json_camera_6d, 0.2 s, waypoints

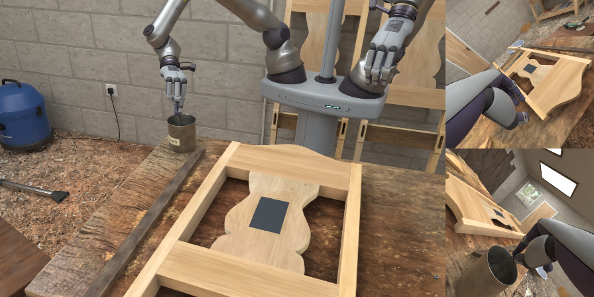R -142 -121 1138, -3 100 1, 32 2 -95, 0, tips 16 44 137, 23 54 138, 5 38 95, -11 28 71. L 397 -185 945, 0 86 52, 60 -41 69, 24, tips 16 -31 137, 24 -71 138, 5 -72 138, -14 -73 134. Camera 1335, 1 -86 -51
{"right": {"position": [-0.142, -0.121, 1.138], "rotation": [0.948, 0.023, 0.316, 0.316, 0.017, -0.949], "gripper": 0.000, "thumb": [0.016, 0.044, 0.137], "index": [0.023, 0.054, 0.138], "middle": [0.005, 0.038, 0.095], "ring": [-0.011, 0.028, 0.071]}, "left": {"position": [0.397, -0.185, 0.945], "rotation": [-0.800, -0.311, 0.512, 0.600, -0.411, 0.687], "gripper": 0.024, "thumb": [0.016, -0.031, 0.137], "index": [0.024, -0.071, 0.138], "middle": [0.005, -0.072, 0.138], "ring": [-0.014, -0.073, 0.134]}}

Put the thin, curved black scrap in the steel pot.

{"right": {"position": [-0.138, -0.100, 1.145], "rotation": [0.948, 0.023, 0.317, 0.316, 0.016, -0.949], "gripper": 0.000, "thumb": [0.018, 0.064, 0.130], "index": [0.022, 0.037, 0.130], "middle": [0.005, 0.037, 0.091], "ring": [-0.011, 0.028, 0.071]}, "left": {"position": [0.397, -0.186, 0.944], "rotation": [-0.799, -0.310, 0.516, 0.602, -0.410, 0.685], "gripper": 0.025, "thumb": [0.016, -0.031, 0.137], "index": [0.024, -0.072, 0.138], "middle": [0.005, -0.071, 0.138], "ring": [-0.014, -0.073, 0.134]}}
